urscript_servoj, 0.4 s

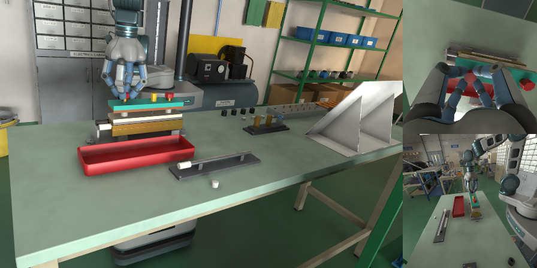R joints 59 -37 -7 122 0 65 -82, 403 -248 152, 0 0 -100, 50 86 0, 23, tips 0 -20 157, 22 0 157, 0 22 157, -20 0 157. Torso joints 527. Base. Camera 1212 -485 404, -77 50 -40, 49 86 14
servoj([1.0284, -0.6429, -0.1224, 2.1320, 0.0053, 1.1318, -1.4328])
rq_move(218)
set_thumb([0.000, -0.020, 0.157])
set_index([0.022, 0.000, 0.157])
set_middle([0.000, 0.022, 0.157])
set_ring([-0.020, 0.000, 0.157])
set_torso([0.527])
set_base([0.000, 0.000, 0.0000])

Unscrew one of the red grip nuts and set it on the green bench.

servoj([1.1406, -0.8079, -0.0824, 2.0846, 0.0058, 1.1374, -2.3581])
rq_move(241)
set_thumb([0.000, -0.006, 0.150])
set_index([0.001, 0.000, 0.146])
set_middle([0.000, -0.001, 0.145])
set_ring([0.001, 0.000, 0.145])
set_base([0.000, 0.000, -0.0001])
